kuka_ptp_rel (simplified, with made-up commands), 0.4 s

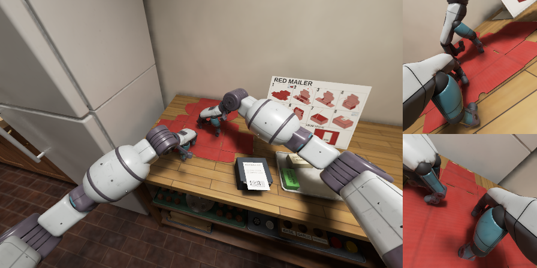R joints 76 32 -57 86 66 -62 -13, 805 -57 22, 1 0 -100, 59 81 0, 59, tips 20 4 153, 20 111 154, 9 54 92. L joints 54 34 -47 116 25 -69 32, 678 40 11, 14 -6 -99, -90 41 -15, 34, tips 23 -20 139, 23 -96 141, 8 -54 93. Torso joints 486. Base. Head -2 44. Camera 190 -2 594, 72 -2 -70, -3 -100 0

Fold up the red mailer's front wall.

R: PTP_REL {A1 0.02, A2 -0.03, A3 0.00, A4 -0.09, A5 0.04, A6 0.01, A7 -0.06}
R: GRIP(56.5)
L: PTP_REL {A1 0.71, A2 -0.72, A3 -0.04, A4 -1.49, A5 0.33, A6 0.35, A7 -0.60}
L: GRIP(35.1)
L: SET_thumb({thumb_x -0.3, thumb_y 1.1, thumb_z 0.9})
